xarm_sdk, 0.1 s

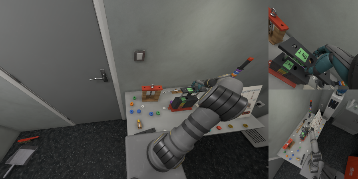R 416 -365 275, 2 1 -100, 100 -8 2, 42, tips 13 15 105, 18 68 105, 4 71 105. Base. Camera 18 148 790, 66 -8 -75, -12 -99 0
arm.set_servo_cartesian([415.9, -364.7, 274.7, 179.0, -0.8, 85.6])
arm.set_gripper_position(445)
arm.move_thumb(12.8, 14.8, 104.5)
arm.move_index(17.5, 68.2, 105.3)
arm.move_middle(3.7, 71.2, 105.3)
base.move(0.0, 0.0, 0.0)

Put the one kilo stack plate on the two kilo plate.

arm.set_servo_cartesian([415.9, -364.2, 265.2, 178.9, -0.7, 85.6])
arm.set_gripper_position(291)
arm.move_thumb(15.8, 49.6, 92.5)
arm.move_index(17.0, 45.4, 100.4)
arm.move_middle(3.9, 57.5, 102.4)
base.move(0.1, -0.1, 0.0)
